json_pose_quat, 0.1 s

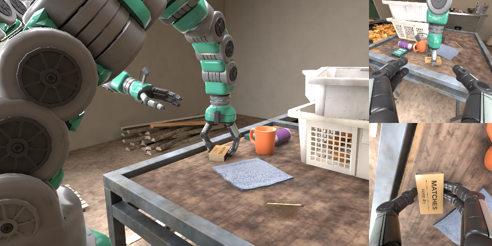R 706 -214 20, 5 1 -100, 15 -99 0, 46, tips 0 -32 145, 12 31 147, -12 31 147. L 709 -27 153, 3 -95 -32, -100 -3 0, 90, tips 0 54 146, 12 -53 147, -12 -53 147. Camera -129 -559 336, 84 48 -25, 49 -87 -3
{"right": {"position": [0.706, -0.214, 0.020], "rotation": [0.002, -0.997, -0.075, -0.025], "gripper": 0.046, "thumb": [0.000, -0.032, 0.145], "index": [0.012, 0.031, 0.147], "middle": [-0.012, 0.031, 0.147]}, "left": {"position": [0.709, -0.027, 0.153], "rotation": [0.404, 0.584, -0.567, 0.419], "gripper": 0.090, "thumb": [0.000, 0.054, 0.146], "index": [0.012, -0.053, 0.147], "middle": [-0.012, -0.053, 0.147]}}

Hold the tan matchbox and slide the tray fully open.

{"right": {"gripper": 0.030, "thumb": [0.000, -0.022, 0.143], "index": [0.012, 0.023, 0.146], "middle": [-0.012, 0.023, 0.146]}}
